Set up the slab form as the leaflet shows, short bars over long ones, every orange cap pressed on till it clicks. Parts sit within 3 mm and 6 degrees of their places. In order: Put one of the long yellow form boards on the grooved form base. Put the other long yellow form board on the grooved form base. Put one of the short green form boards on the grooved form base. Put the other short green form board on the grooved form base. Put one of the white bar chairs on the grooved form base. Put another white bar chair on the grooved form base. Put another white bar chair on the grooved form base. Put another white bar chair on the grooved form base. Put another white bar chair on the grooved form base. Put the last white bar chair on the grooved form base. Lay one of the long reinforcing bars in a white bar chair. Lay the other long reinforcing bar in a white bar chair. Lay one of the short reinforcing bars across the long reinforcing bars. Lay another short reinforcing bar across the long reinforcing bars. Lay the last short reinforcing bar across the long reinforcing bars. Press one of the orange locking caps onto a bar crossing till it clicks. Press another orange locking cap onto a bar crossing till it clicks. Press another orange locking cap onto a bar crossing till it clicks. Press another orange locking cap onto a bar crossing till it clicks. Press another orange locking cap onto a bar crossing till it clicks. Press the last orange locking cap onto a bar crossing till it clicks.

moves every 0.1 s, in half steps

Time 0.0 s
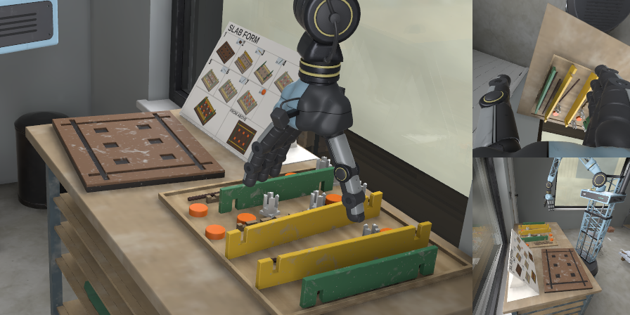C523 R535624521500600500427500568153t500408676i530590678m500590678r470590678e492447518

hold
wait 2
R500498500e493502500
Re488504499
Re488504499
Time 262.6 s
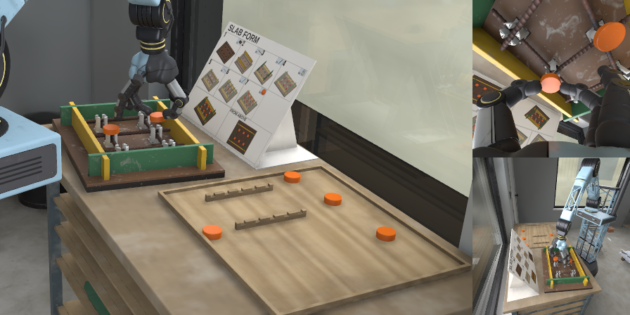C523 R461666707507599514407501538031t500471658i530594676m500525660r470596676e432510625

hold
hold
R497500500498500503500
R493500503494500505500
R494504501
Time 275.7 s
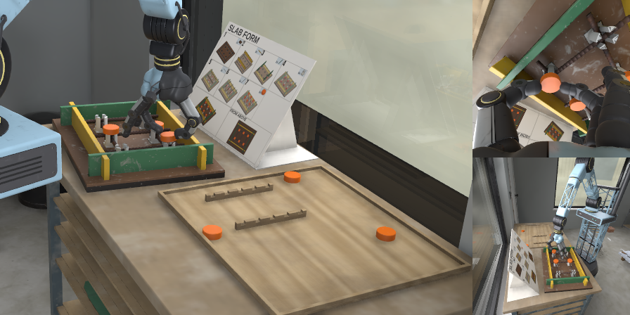C523 R470669683504599511408499538031t500471659i530600674m500525661r470603673e443504615

R500510500
R500510500t500521488i500498501m500467478r500497501
R500512500t500522488m500466478r500496502
R500512500i500498501m500465477r500495502
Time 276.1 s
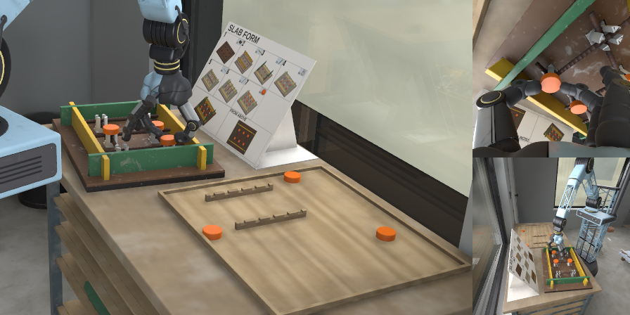C523 R470672683504599512408499538031t500471659i530598675m500525661r470600674e444505616

R500512500
R498514499t500523487i500498501m500464476r500497501
R498518499
R498522499
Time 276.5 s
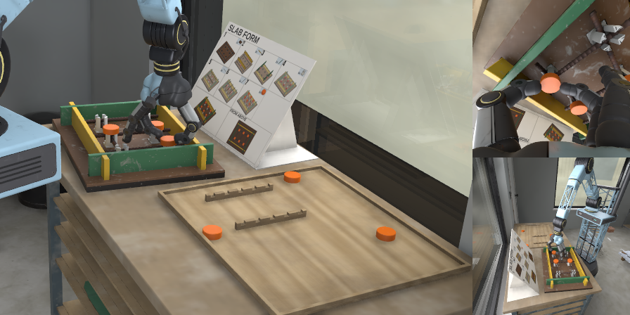C523 R470672683504599512408499538032t500470659i530596676m500525659r470596675e444506617

R501526498i500498501m500465478r500499501
R500530497
R502502501500500500500
R500500500
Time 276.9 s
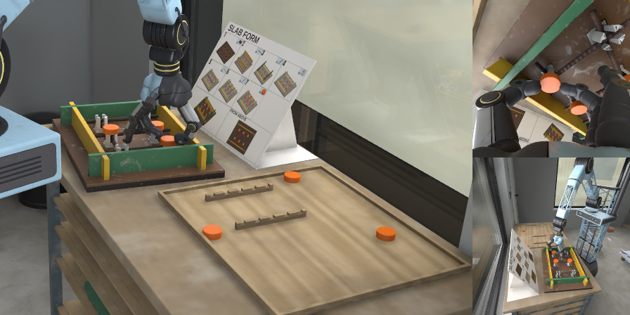C523 R470672684504599512408499538032t500470659i530595676m500525659r470595676e444506616

hold
hold
hold
hold
R500504497497500500500t500522488m500468481
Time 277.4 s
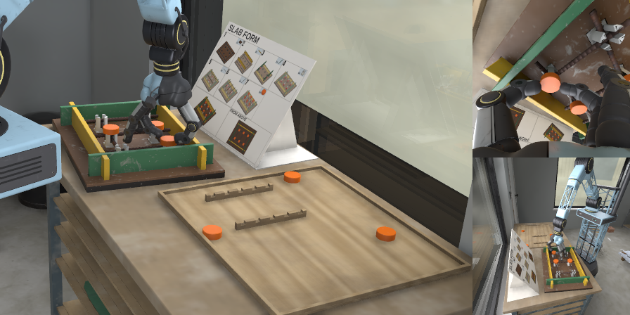C523 R470672684504599512408499538032t500470659i530595676m500525659r470595676e444506616

R500502497t500510495m500484493
Rt500499500m500499500
R501500496m500501500
Rt500499500
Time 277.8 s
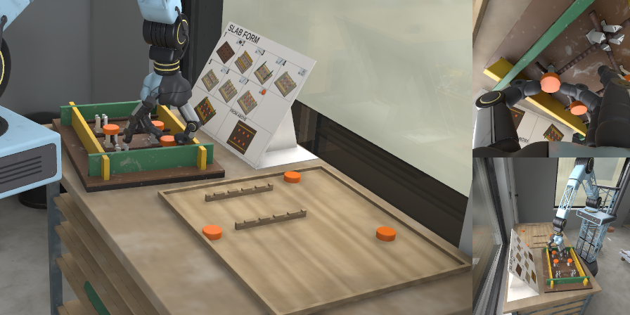C523 R470672683504599511408499538032t500470658i530595676m500525659r470595676e444506616

R501494498t500498500m500501500
R500478500t500497500m500502500
R500460497t500494500i500505497m500506500r500505497
R505450479500502500500t500494500i500516491m500508501r500517491
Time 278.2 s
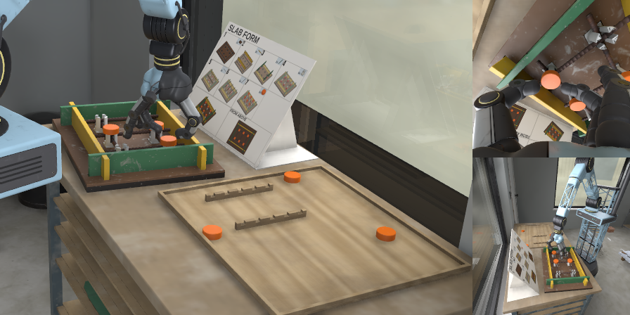C523 R470668683504599511408499538038t500467658i530595676m500528659r470596676e443503614

R513452458499506502500i500517491r500520489
R523476433496512502500i500516490r500518488
R527502414496516502500t500499500i500514490r500511491
R531514404496516502500i500512491r500505496
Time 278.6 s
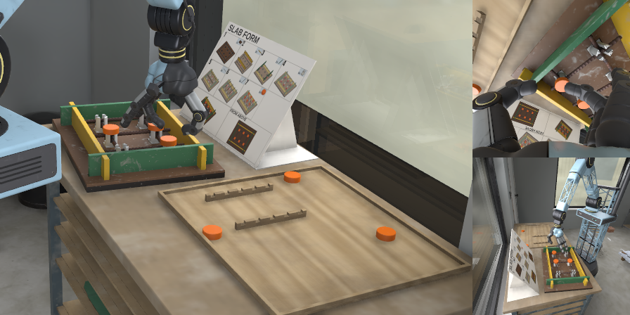C523 R474662670504599509411499546048t500463658i530616664m500534660r470615665e444496606

R531514402496516502500i500509493r500506495
R531512402496516502500r500504496
R530514403496516502500r500505496
R530514403496516502500
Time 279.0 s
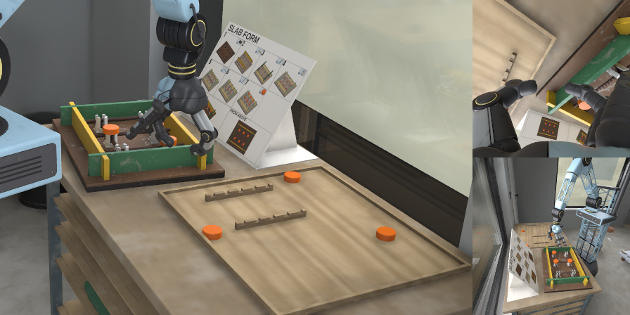C523 R481665648503600507417499556048t500463658i530624658m500534660r470617663e450493598

R531514402496516502500r500505496e528494468
R531514402497516505500i500501499r500505496e532494466
R531514404497516505500r500504496e534496463
R531514404496516502500e536498460
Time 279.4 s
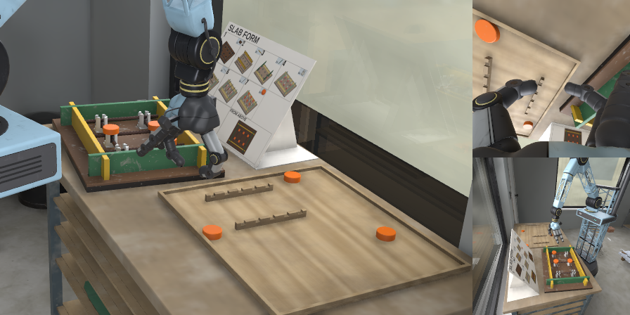C523 R488668627501600504425498566048t500463658i530623658m500534660r470622659e457492590

R530514403496516502500r500503497e537500458
R530512403498516503500i500502498r500505496e537500458
R531514404498516503500e537502455
R528512412496514502500r500503497e536504457
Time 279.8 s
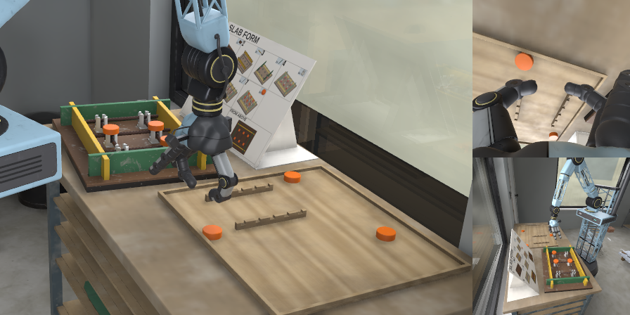C523 R494671606500600503433498574048t500463658i530623659m500534660r470624657e466491580

R524510421496512502500e531504461
R519508442498508503500e523504472
R512506462499506502500e513504482
R506502482e506500492
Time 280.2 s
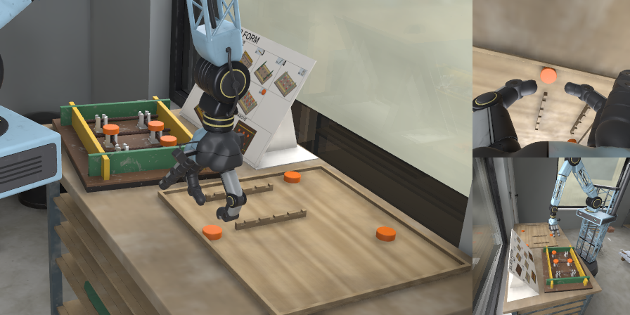C523 R499673593498600501439498579048t500463658i530623659m500534660r470625657e472492573

R500500493
hold
hold
hold
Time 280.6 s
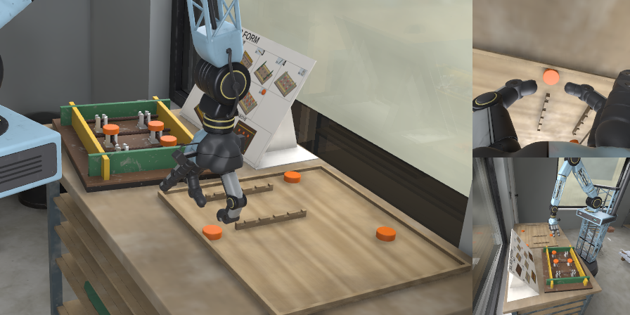C523 R499673592498600501439498579048t500463658i530623659m500534660r470625657e472492572

R502516504
R507532507501502498500
R507540507
R504538505
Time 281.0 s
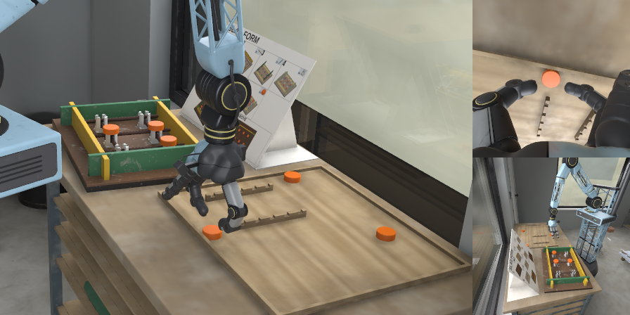C523 R500679593499600501440498580048t500463658i530623659m500534660r470625657e476497575

R500534503
R500528503
R498516499
R498504499
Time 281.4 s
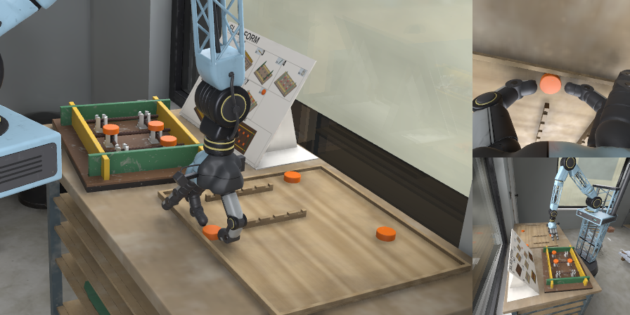C523 R500684593499600501440498580048t500463658i530623659m500534660r470625657e479502577

hold
R500500500
Rt500501500i500502498m500498500
Rt500505500m500495500
Rm500495500
Rm500495500
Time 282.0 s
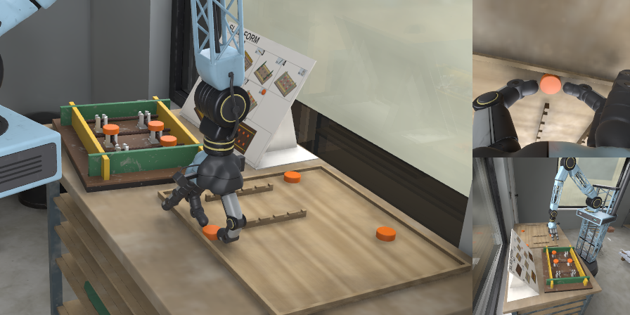C523 R500684593499600501439498580041t500466658i530622659m500530660r470625657e479502577

Rt500504500m500495500
Rt500506500m500495500
Rm500499500
Rt500507496i500501499m500487494r500497503
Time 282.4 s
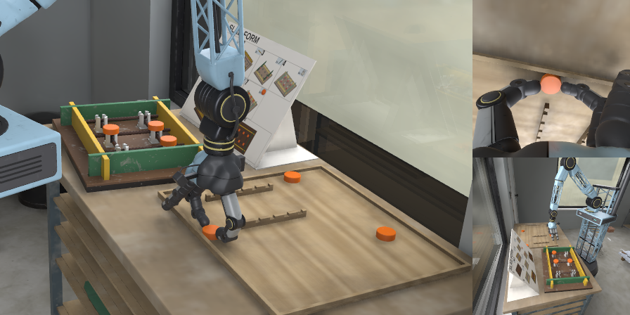C523 R500684593499600501439498580035t500470659i530622659m500528661r470625657e479502577

Rt500514492i500498502m500474485r500493506
Rt500516491i500494505m500470483r500493506
Ri500493505m500473485r500492506
Rt500518491i500494505m500471484r500492506
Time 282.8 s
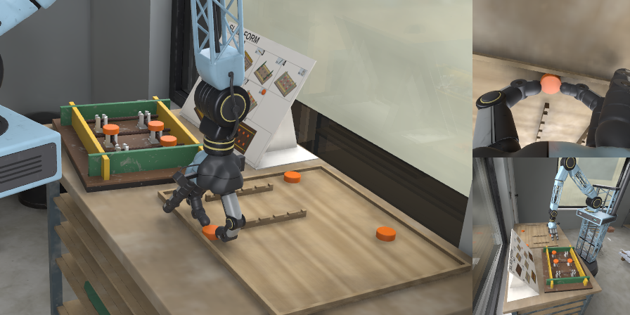C523 R500684593499600501439498580032t500471658i530615665m500526659r470618663e479501577

Ri500496503m500470484r500492506
Rt500519491m500469483r500492505
Rt500519490m500469482r500492505
R500498500i500499500m500468481r500493504
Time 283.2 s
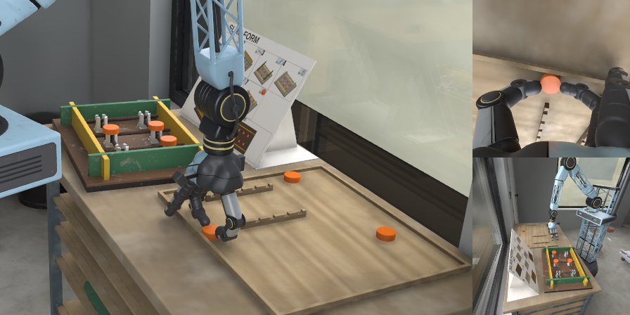C523 R500684593499600501439498580032t500471658i530610669m500526660r470608670e479501577

R500480500t500520489r500492504
R500458500
R500436500t500521488i500503498m500467479r500494503
R497426505500502500500
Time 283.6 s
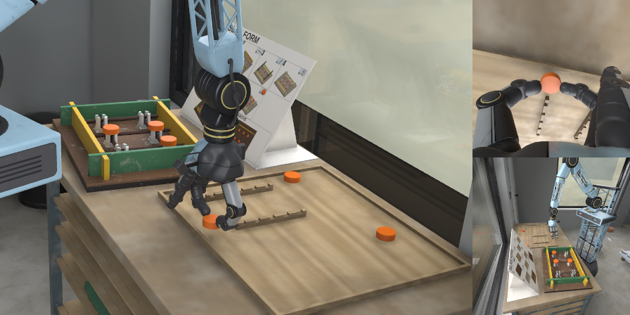C523 R500676594499600502439498580032t500471658i530604673m500525660r470600674e474495574

R480432528499510502500t500522487i500504497m500466478r500496502
R460448553499520502500
R448470573498528499500e440480543
R442486584498530499500e451492548
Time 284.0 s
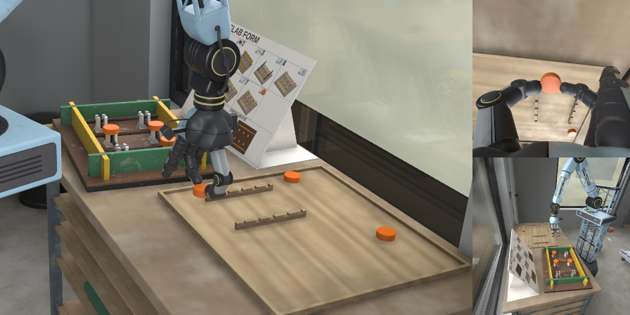C523 R492664604500600501451499587032t500471658i530603674m500525660r470596675e461486577

R441494586499532502500e453500555
R439494585499532502500r500498501
R439494585500530500500
R441494583500530500500
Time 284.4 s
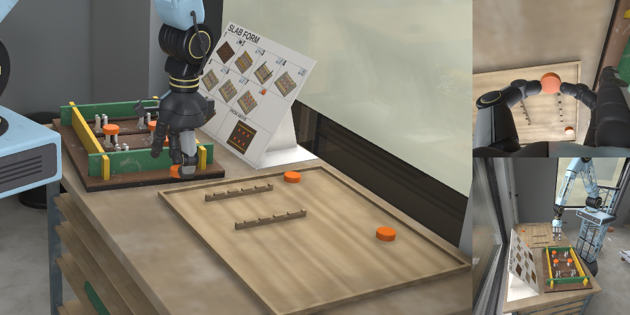C523 R480663622500600501473499596032t500471658i530602674m500525660r470595676e449486590

R441494583502530501500
R438494586500532500500
R437492588500532500500
R437492588500532500500
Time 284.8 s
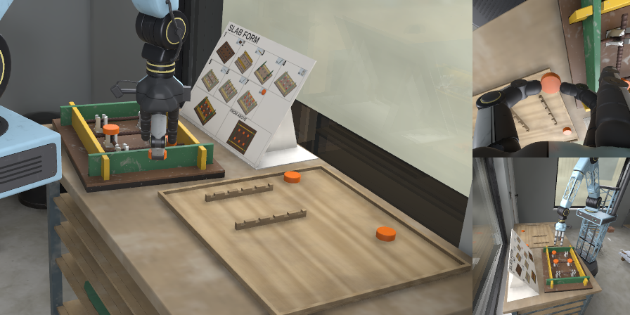C523 R466662641500600500497500600032t500471658i530602674m500525660r470595676e435488601

R440492587500532500500
R438494586499532502500
R438494586500532500500e430518546
R439494585500532500500e428520542
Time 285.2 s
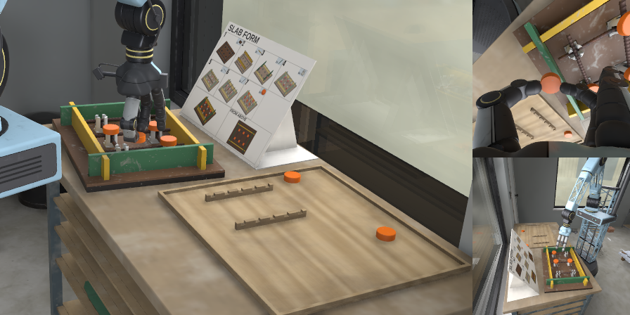C523 R453660659500600500522500598032t500471658i530602674m500525660r470595676e420491611

R446504575502528501500
R457520560502522501500
R476528537500514500500
R488532516
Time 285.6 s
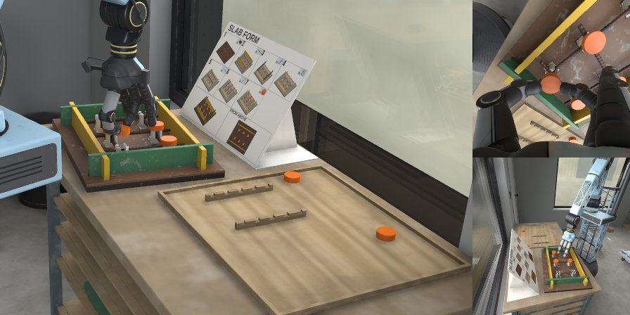C523 R444663673500600500538501592032t500471658i530602674m500525660r470595676e411497619

R498524503
hold
hold
R498500499
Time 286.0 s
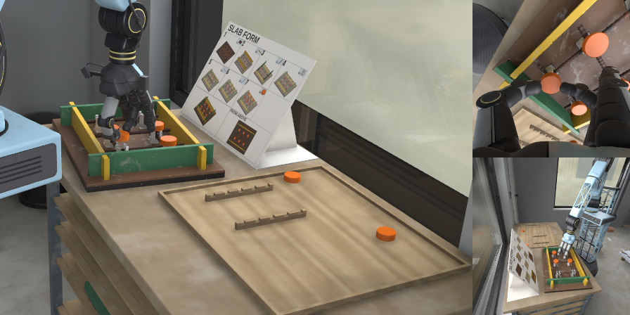C523 R443666673500600500538500592032t500471658i530602674m500525660r470595676e411499621

hold
hold
hold
R501502498
R504506498502500501500
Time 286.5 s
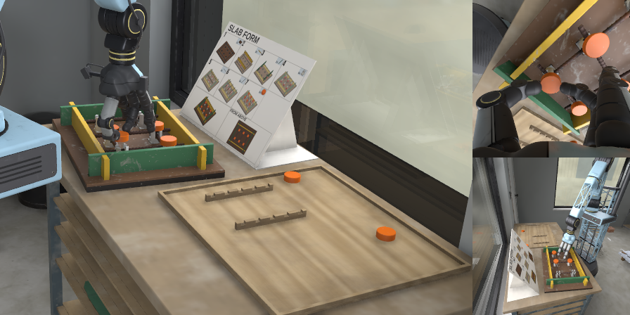C523 R443667673500600500538500592032t500471658i530602674m500525660r470595676e411499621

R505508496
R505510496502500501500
R502510497
R501510498
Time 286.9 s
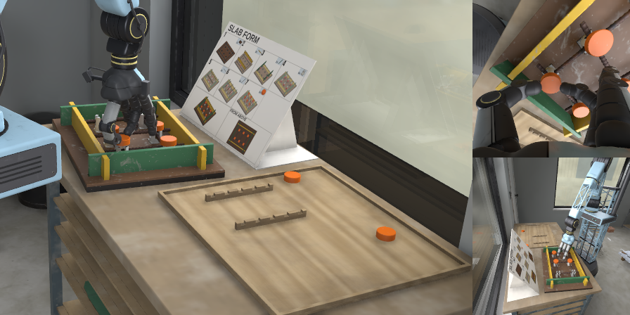C523 R444669672499600501538499592032t500471658i530602674m500525660r470595676e414500621

R500510500
R500512500
R500512500
R500510500
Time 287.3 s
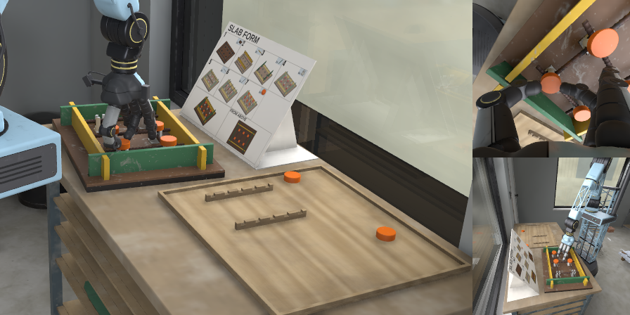C523 R444672672499600501538499592032t500471658i530602674m500526660r470595676e415501623

R500510500
R500512500
R500516500
R500520500
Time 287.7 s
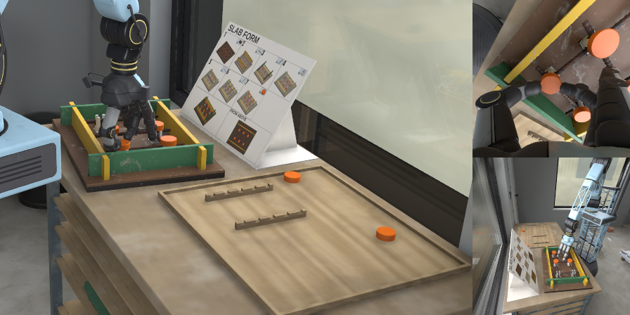C523 R444672672499600501538499592032t500471658i530602674m500526659r470595676e415502623

R500524500
R498528499
R502502501500500500500
R500500500
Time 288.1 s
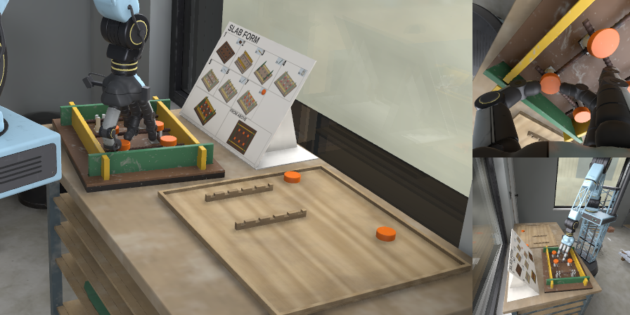C523 R444672673499600501538499592032t500470657i530602674m500525659r470595676e415502623

hold
hold
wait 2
Rt500522489i500506497m500468480
R498502499t500511496i500503498m500483493
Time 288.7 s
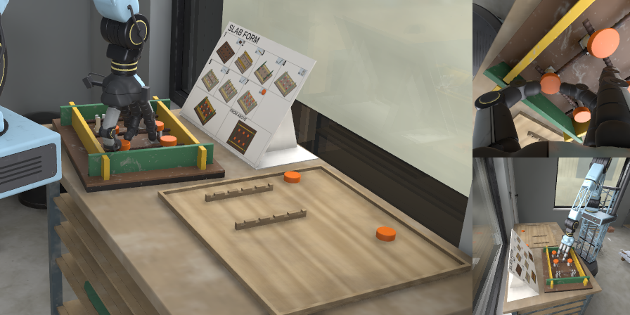C523 R444672673499600502538499592032t500470657i530603673m500525659r470595676e415502623

Rt500499500i500499500m500499500
R498500499i500496503m500501500
Rt500499500i500499501
R498498499t500499500m500501500
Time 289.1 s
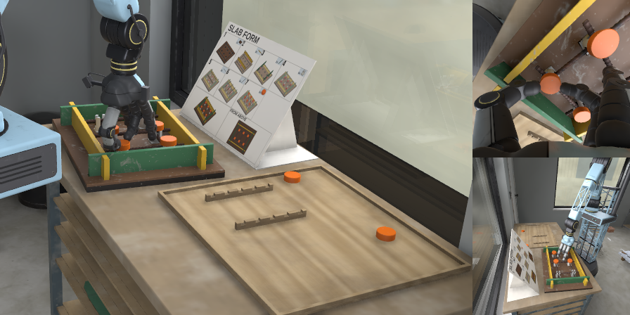C523 R444672673499600502538499592034t500469657i530603674m500526659r470595676e415502623

R501494498t500498500i500502499m500502500r500504498
R501476498t500495500i500505497m500506500r500509496
R504458498500502500500t500494500i500513491m500508500r500518490
R522448496500510500500i500510493m500506501r500519489
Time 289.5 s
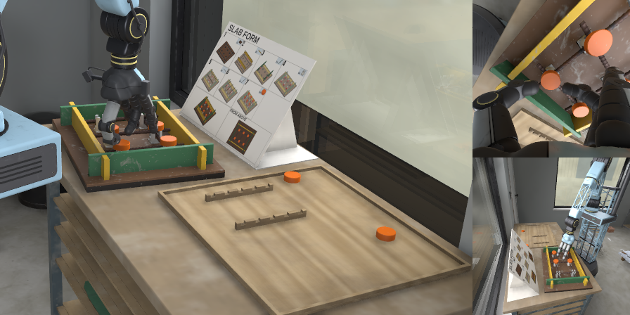C523 R444667672499600502539499592042t500466657i530608670m500531659r470604672e414498620

R546452494500520500500i500513490r500516489
R574472489500532500500t500499501i500510492r500512491
R595494484500540500500i500507494m500501500r500505495
R605506484498544499500i500505495r500505496
